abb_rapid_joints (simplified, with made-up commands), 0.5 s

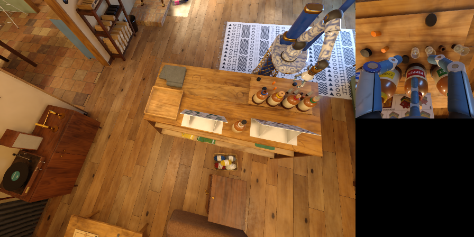R joints -4 10 3 114 -1 55 -49, 457 41 1000, 0 0 -100, 55 83 0, 63, tips 0 -39 147, 34 20 147, -35 20 147. Torso joints 524. Base. Camera 1425 -759 2244, -29 -18 -94, -24 96 -11
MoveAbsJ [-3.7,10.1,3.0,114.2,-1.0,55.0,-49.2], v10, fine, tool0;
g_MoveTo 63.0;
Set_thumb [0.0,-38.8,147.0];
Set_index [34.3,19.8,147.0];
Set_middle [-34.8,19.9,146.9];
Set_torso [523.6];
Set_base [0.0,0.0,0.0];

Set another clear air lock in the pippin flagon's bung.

MoveAbsJ [-10.3,20.1,4.6,115.5,-2.2,43.3,-37.7], v200, fine, tool0;
g_MoveTo 31.5;
Set_thumb [0.0,-21.9,143.8];
Set_index [16.0,9.1,142.7];
Set_middle [-16.4,9.2,142.5];
Set_base [0.2,0.1,0.0];
